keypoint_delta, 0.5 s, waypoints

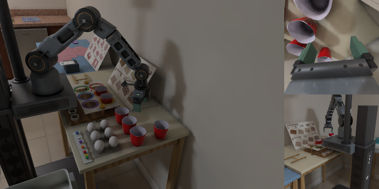R 23 580 917, 0 100 1, 28 -1 96, 94. Base. Camera 705, 3 49 87, 100 -6 0

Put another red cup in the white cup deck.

R611519402502499497502501497 B500500500
